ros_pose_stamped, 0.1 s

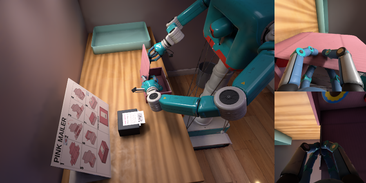R 487 -70 173, 71 -6 -70, 56 66 50, 1, tips 0 -7 123, 8 0 123, 0 8 123, -7 0 122. L 522 111 170, 5 -97 -25, 63 -17 76, 9, tips 0 15 120, 16 0 120, 0 -8 120, -9 0 117. Base. Camera 605 751 795, -2 -66 -75, -99 9 -6
right_pose: {position: {x: 0.4873, y: -0.0703, z: 0.1728}, orientation: {x: 0.388, y: 0.838, z: 0.131, w: 0.361}}
right_gripper: {position: 0.0010}
right_thumb: {thumb_x: 0.0000, thumb_y: -0.0067, thumb_z: 0.1230}
right_index: {index_x: 0.0079, index_y: 0.0000, index_z: 0.1231}
right_middle: {middle_x: 0.0000, middle_y: 0.0077, middle_z: 0.1229}
right_ring: {ring_x: -0.0071, ring_y: 0.0000, ring_z: 0.1224}
left_pose: {position: {x: 0.5217, y: 0.1111, z: 0.1702}, orientation: {x: 0.741, y: 0.279, z: -0.187, w: 0.581}}
left_gripper: {position: 0.0089}
left_thumb: {thumb_x: 0.0000, thumb_y: 0.0147, thumb_z: 0.1196}
left_index: {index_x: 0.0156, index_y: 0.0000, index_z: 0.1203}
left_middle: {middle_x: 0.0000, middle_y: -0.0075, middle_z: 0.1197}
left_ring: {ring_x: -0.0086, ring_y: 0.0000, ring_z: 0.1172}
base: {forward: 0.0000, left: 0.0000, turn_left: 0.000}

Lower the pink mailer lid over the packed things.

right_pose: {position: {x: 0.4699, y: -0.0685, z: 0.1575}, orientation: {x: 0.375, y: 0.812, z: 0.161, w: 0.416}}
right_gripper: {position: 0.0000}
right_thumb: {thumb_x: 0.0010, thumb_y: 0.0092, thumb_z: 0.1130}
right_index: {index_x: -0.0182, index_y: -0.0030, index_z: 0.1041}
right_middle: {middle_x: 0.0020, middle_y: -0.0153, middle_z: 0.1069}
right_ring: {ring_x: 0.0240, ring_y: -0.0020, ring_z: 0.0934}
left_pose: {position: {x: 0.5029, y: 0.1083, z: 0.1658}, orientation: {x: 0.762, y: 0.207, z: -0.129, w: 0.600}}
left_gripper: {position: 0.0000}
left_thumb: {thumb_x: 0.0000, thumb_y: 0.0039, thumb_z: 0.1137}
left_index: {index_x: -0.0052, index_y: 0.0000, index_z: 0.1074}
left_middle: {middle_x: 0.0000, middle_y: 0.0124, middle_z: 0.1056}
left_ring: {ring_x: 0.0041, ring_y: 0.0000, ring_z: 0.1091}
base: {forward: 0.0001, left: 0.0000, turn_left: 0.000}
